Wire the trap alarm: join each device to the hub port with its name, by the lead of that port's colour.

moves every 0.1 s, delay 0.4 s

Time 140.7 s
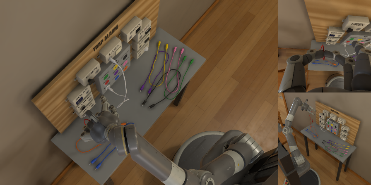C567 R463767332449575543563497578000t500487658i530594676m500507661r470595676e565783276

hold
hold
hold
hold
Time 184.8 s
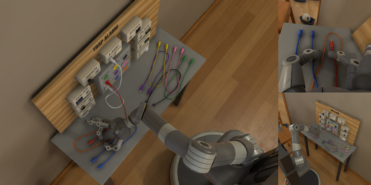C567 R464865335425553460442477578018t500478658i530625657m500520660r470624657e565770300

R483503503496496496500
R479504501496496497500
R479504501
R482504500499499499500
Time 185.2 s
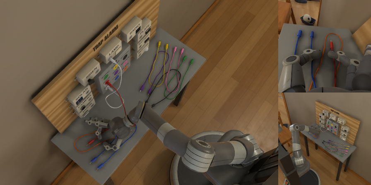C567 R462865335427553457440480577018t500478658i530625657m500520660r470624657e564771301

R486503500
R490503501
R495502500
hold
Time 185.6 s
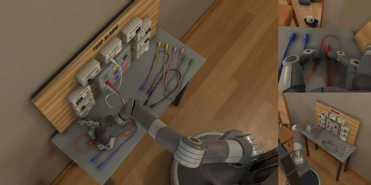C567 R453866335431554452436486575018t500478658i530625657m500520660r470624657e558777305

hold
hold
Rt500504500m500495500
hold
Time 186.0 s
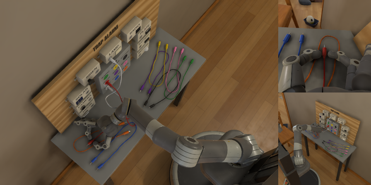C567 R450867335432554451436486575018t500478658i530625657m500520660r470624657e555780306

Rt500504500m500495500
Rt500504500m500495500
Rm500495500
Rt500503500m500495500
Rt500499500m500499500
Rt500504498i500497503m500492496r500497503
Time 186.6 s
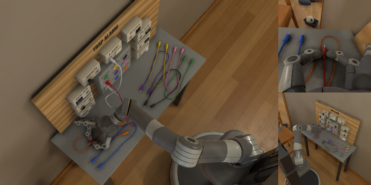C567 R450867335431554451436486575011t500481657i530625657m500515660r470625657e555780306

Rt500509495i500493506m500485491r500493506
Rt500512493i500493506m500481487r500493506
Ri500492506r500493506
Rt500513493i500492506m500480488r500492506
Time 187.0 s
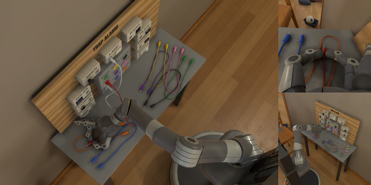C567 R450867335431554451436486575006t500483658i530625657m500512661r470625657e555780306

Ri500492506
Ri500492505r500492506
Rt500513492i500492505m500480487r500492506
Ri500493504
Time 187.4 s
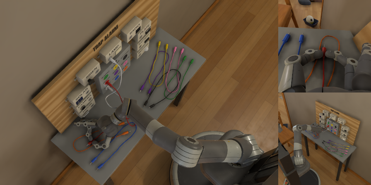C567 R450867335431554452436486575006t500483658i530617663m500512660r470621660e555780306

R503498496t500518489i500493504m500473481r500492506
R508490492t500519488i500494503m500471479
R514480490498505499500t500520487i500495502m500470478r500492505e518480483
R519473490499514498500t500519488i500496502m500472480r500492505
